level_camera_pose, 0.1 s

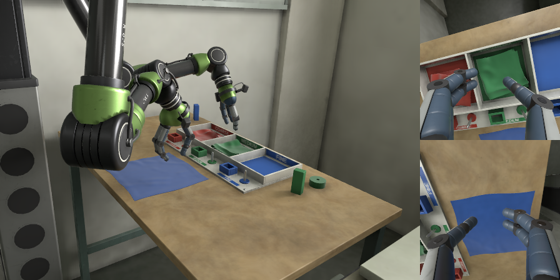R -88 405 951, -2 100 -1, -82 -2 -56, 44, tips 0 -31 145, 12 30 146, -12 30 147. L 99 400 1246, 23 96 19, 31 11 -94, 44, tips 0 31 145, 12 -30 146, -12 -30 146. Base. Camera 513, 1 35 93, 100 -4 0
R478601488498600499418498444044t500500500i500500500m500500500 L525600561523596519531511406044t500500500i500500500m500500500 B500500500

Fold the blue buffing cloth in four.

L527600560545584529503531405045
